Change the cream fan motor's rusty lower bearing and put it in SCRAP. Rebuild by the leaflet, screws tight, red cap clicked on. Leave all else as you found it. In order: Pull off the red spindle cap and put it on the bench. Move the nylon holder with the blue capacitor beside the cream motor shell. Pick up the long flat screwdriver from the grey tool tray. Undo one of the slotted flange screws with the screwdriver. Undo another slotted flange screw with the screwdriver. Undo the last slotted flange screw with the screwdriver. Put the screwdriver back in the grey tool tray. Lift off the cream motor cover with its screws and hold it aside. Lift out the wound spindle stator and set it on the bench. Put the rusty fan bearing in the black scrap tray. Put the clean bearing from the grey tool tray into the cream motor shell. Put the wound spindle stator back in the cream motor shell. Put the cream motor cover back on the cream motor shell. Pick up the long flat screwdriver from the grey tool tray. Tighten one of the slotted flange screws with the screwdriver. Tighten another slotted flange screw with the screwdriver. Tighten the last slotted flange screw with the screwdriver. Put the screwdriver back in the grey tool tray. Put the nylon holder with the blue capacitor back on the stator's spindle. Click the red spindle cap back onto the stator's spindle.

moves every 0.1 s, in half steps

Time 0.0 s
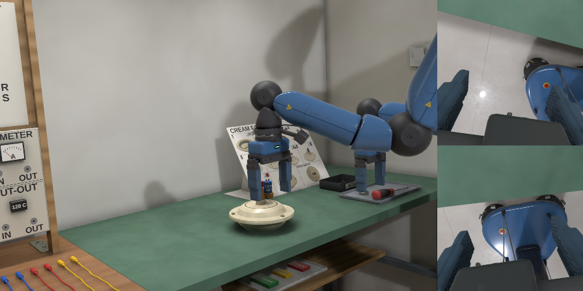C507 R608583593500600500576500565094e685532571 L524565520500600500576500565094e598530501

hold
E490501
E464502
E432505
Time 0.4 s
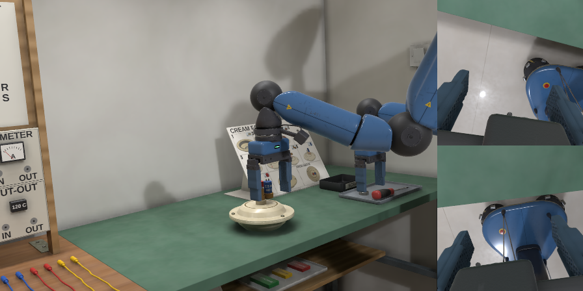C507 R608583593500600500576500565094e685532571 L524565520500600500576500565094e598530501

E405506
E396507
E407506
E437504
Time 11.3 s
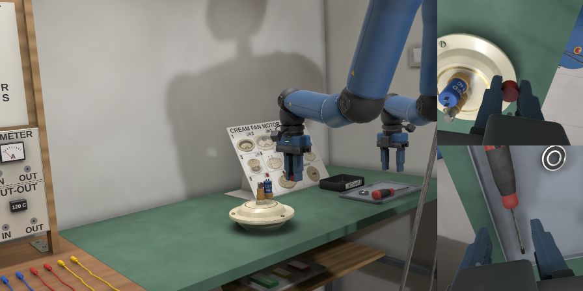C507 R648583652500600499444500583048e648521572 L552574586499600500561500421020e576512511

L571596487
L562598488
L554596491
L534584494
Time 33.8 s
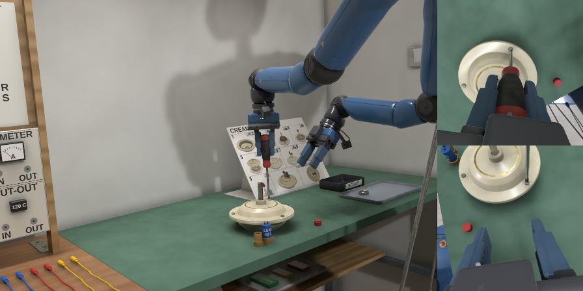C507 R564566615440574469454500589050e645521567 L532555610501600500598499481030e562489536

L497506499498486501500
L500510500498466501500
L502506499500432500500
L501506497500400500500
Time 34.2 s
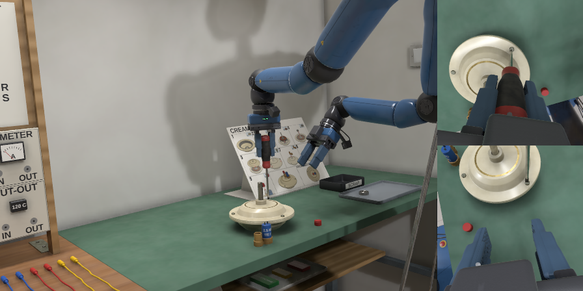C507 R564566615440574469454500589050e645521567 L532556610500600500598500519030e562489537

L501506497500384500500
R498500501 L502506499500380500500
L502506499500380500500
L500506500500382500500
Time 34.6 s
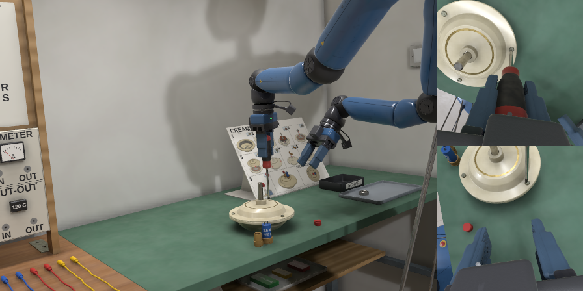C507 R564566615440574469454500589050e645521567 L532556610501600499547500588030e562489537

L500506500501382502500
L502506499501380502500
L502506499501380502500
L500506500500382500500
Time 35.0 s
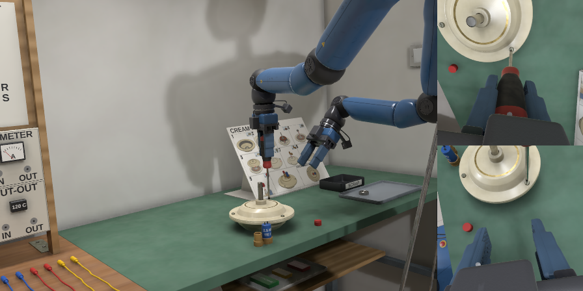C507 R564566615440574469454500589050e645521567 L533556610500600500460500592030e563490536

L500504500500382500500
L500500500500392500500
L500494500501448502500
L500488500501512502500
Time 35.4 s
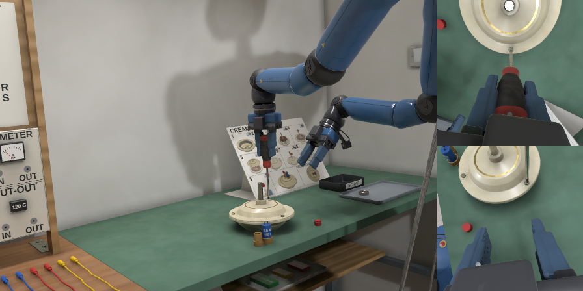C507 R564566615440574469454500589050e645521567 L532555610500600500417500556030e563490536

L500488500500568500500
L501494497500602500500
L499496498500614500500
L499498498500616500500
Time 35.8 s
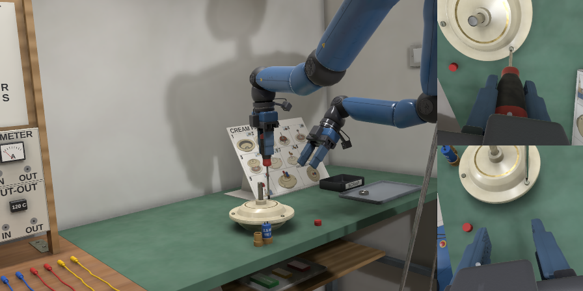C507 R564566615440574469454500589050e645521567 L532554610500600500480500598030e563490536

L498498501500616500500
L498502501500616500500
L498500501500618500500
L499500498500618500500
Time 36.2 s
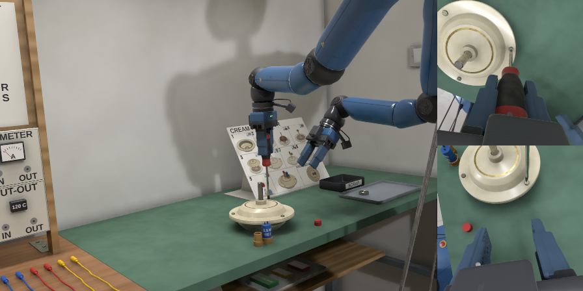C507 R564566615440574469454500589050e645521567 L532554610500600500564500577030e563490536

L500500500500616500500
L500502500500616500500
L501500502501618502500
L501500502501618502500
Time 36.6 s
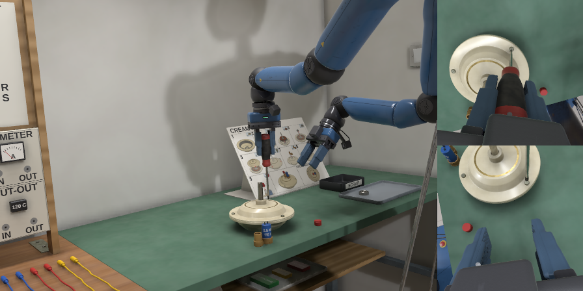C507 R564566615440574469454500589050e645521567 L532555610500600500600500499030e563490536

L501502502500616500500
L500502500500608500500
L500500500500568500500
L500498500500524500500
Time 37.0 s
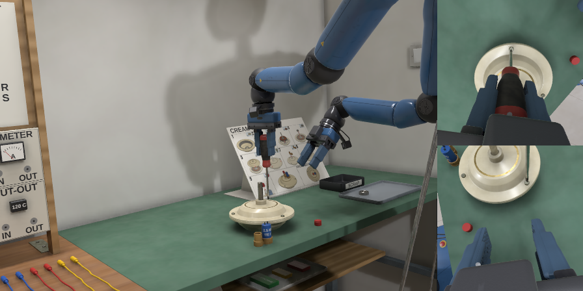C507 R564566615440574469454500589050e645521567 L532555610500600500580500440030e562489537

L500498500
hold
hold
L502500499
L503502501500498500500
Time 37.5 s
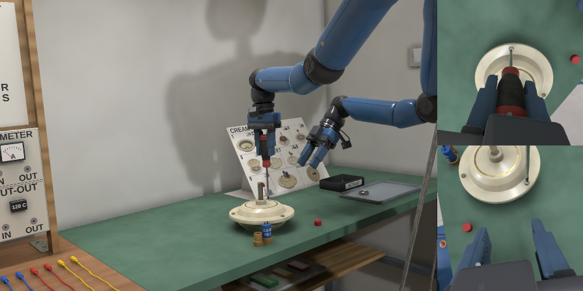C507 R564566615440574469454500589050e645521567 L532555610500600500580500440030e562489537

L503506501500486500500
L500510500500466500500
L499508498500430500500
L499508498500398500500
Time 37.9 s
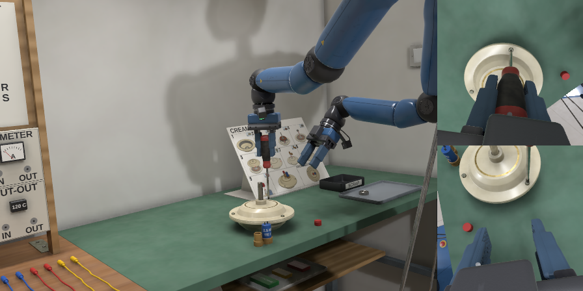C507 R564566615440574469454500589050e645521567 L532556610500600500597500475030e562489537

L499508498500386500500
L499508498500382500500
L501508497500380500500
L501508497500380500500
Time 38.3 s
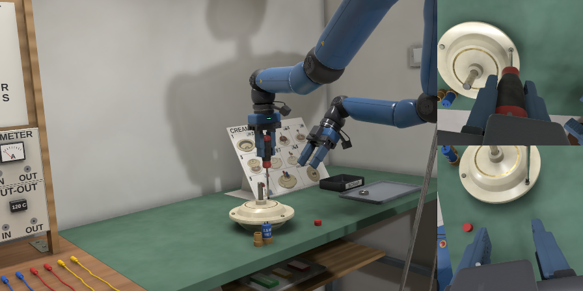C507 R564566615440574469454500589050e645521567 L532556610500600500580500559030e562489537

L501508497500382500500
L501508497500382500500
L501508497500380500500
L501508497502380499500
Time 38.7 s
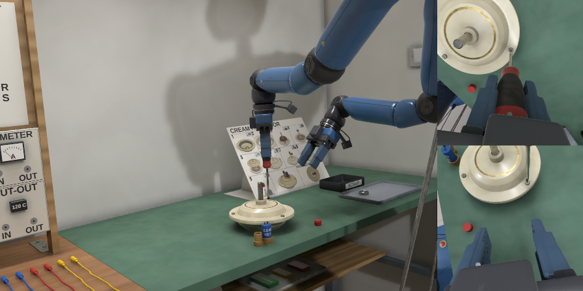C507 R564566615440574469454500589050e645521567 L532556610500600500504500600030e563489537

L502508499502382499500
L502508499500382500500
L502508499500380500500
L500506500500380500500
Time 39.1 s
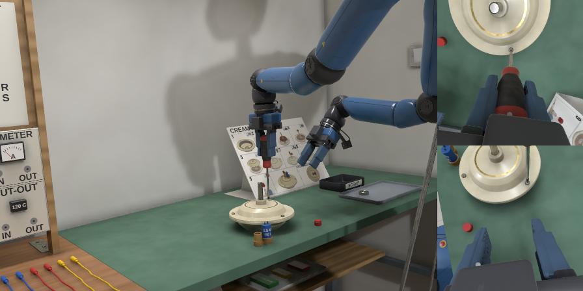C507 R564566615440574469454500589050e645521567 L533556610500600500424500565030e563490536

L500504500500382500500
L500502500500392500500
L500494500502448499500
L502488499502512499500
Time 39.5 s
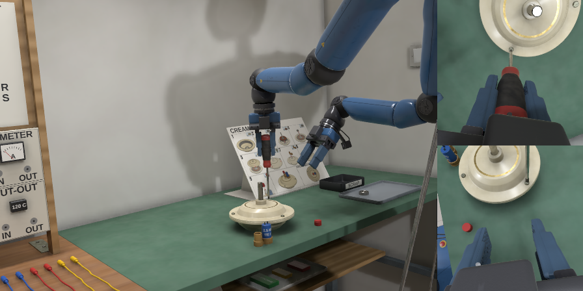C507 R564566615440574469454500589050e645521567 L533555610501600500401500517030e563490536

L501490497500566500500
L499494498500602500500
L500496500500614500500
L499498498500616500500
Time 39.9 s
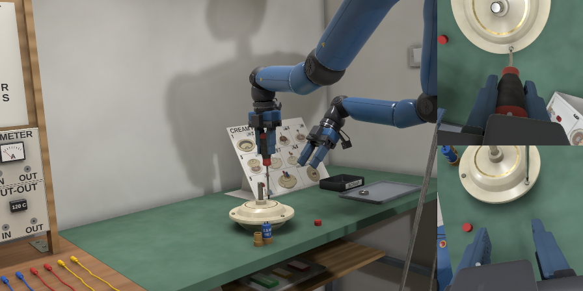C507 R564566615440574469454500589050e645521567 L532554610500600500440500580030e563490536

L499500498500618500500
L497502499500618500500
L498500501500616500500
L500500500502616499500
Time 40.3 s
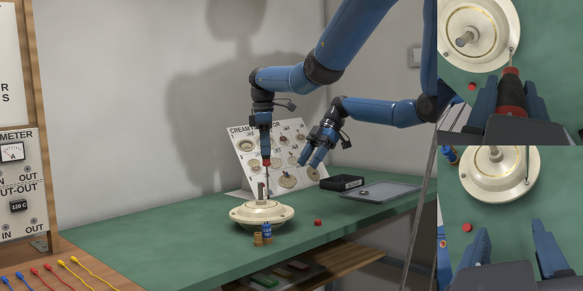C507 R564566615440574469454500589050e645521567 L532554610500600500524500597030e563490536

L500500500502616499500
L500500500501616502500
L500500500501618502500
L500502500500618500500
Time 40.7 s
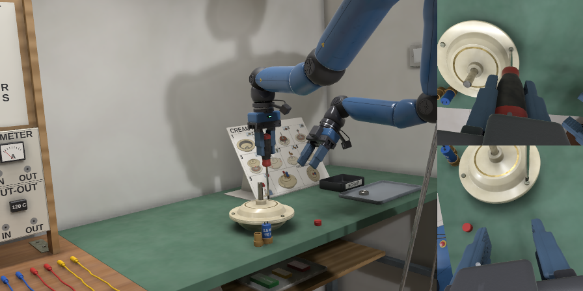C507 R564566615440574469454500589050e645521567 L532555610500600500591500542030e563490536

L501502502500616500500
L501500502500608500500
L500500500500568500500
L500500500500524500500
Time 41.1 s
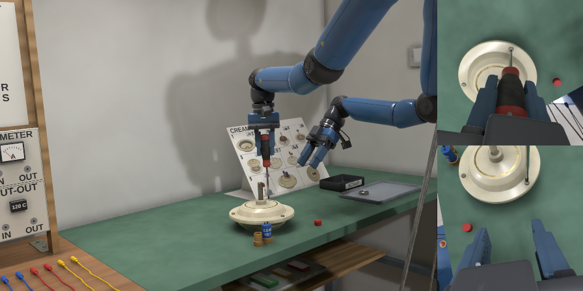C507 R564566615440574469454500589050e645521567 L532555610501600500598499480030e562489537

hold
hold
L500498500500518500500
L500498500500532500500
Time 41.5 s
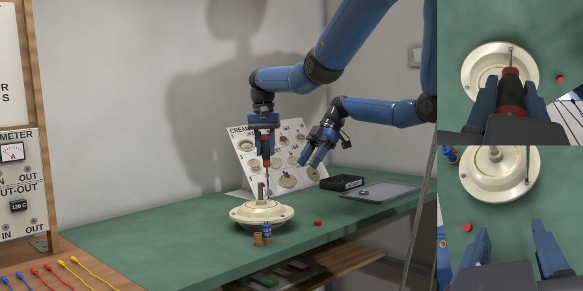C507 R564566615440574469454500589050e645521567 L532555610501600500596499471030e562489537

L500504500500510500500
L500510500500476500500
L500506500500434500500
L499502498500398500500
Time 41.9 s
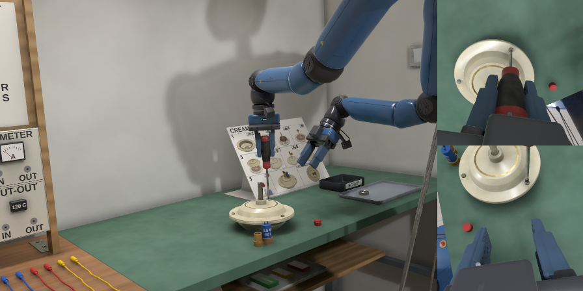C507 R564566615440574469454500589050e645521567 L532556610501600500600499491030e562489537

L501502497500384500500
L502502499500384500500
L502502499500382500500
L500502500500382500500
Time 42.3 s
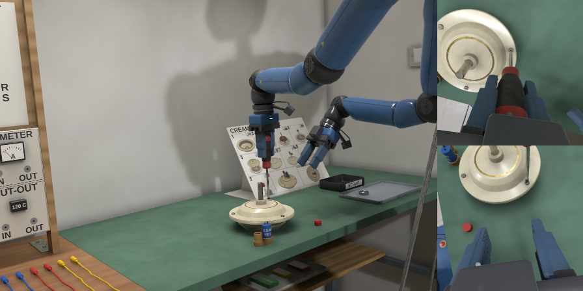C507 R564566615440574469454500589050e645521567 L532556610500600500561500579030e562489537

L500502500500382500500
L502502499500382500500
L502502499500382500500
L502502499500382500500
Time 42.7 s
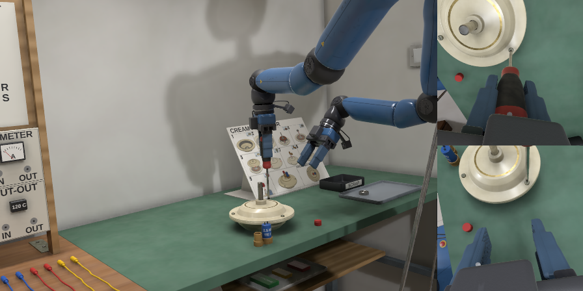C507 R564566615440574469454500589050e645521567 L532556610500600500476500597030e563489537

L502500499500382500500
L502496499500394500500
L500490500500450500500
L500484500500514500500
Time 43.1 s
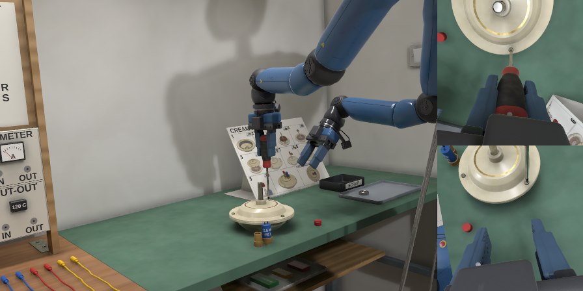C507 R564566615440574469454500589050e645521567 L532555610500600500428500569030e563490536

L500486500500568500500
L499494498500602500500
L499498498500614500500
L498500501500616500500
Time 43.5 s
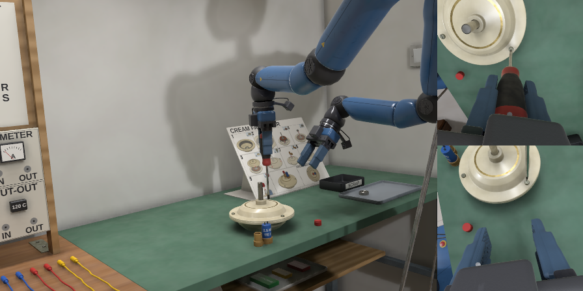C507 R564566615440574469454500589050e645521567 L532554610500600500498500600030e563490536

L498500501500616500500
L500500500500616500500
L500500500500616500500
L500500500500618500500
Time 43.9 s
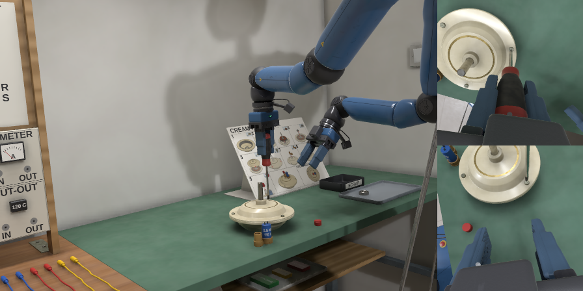C507 R564566615440574469454500589050e645521567 L532554610500600500576500565030e562489536

L501500502502618499500
L501500502502616499500
L500500500501616502500
L500500500501618502500
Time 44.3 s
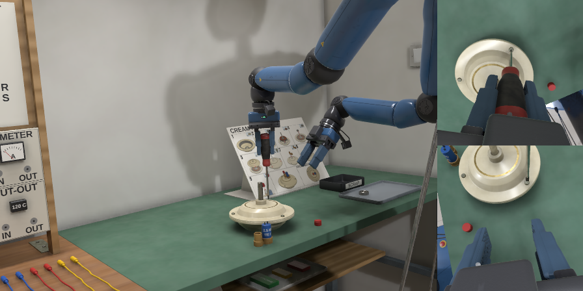C507 R564566615440574469454500589050e645521567 L532554610500600500598500482030e562489536

L503502501500618500500
L503500501500608500500
L502500499500568500500
L500500500
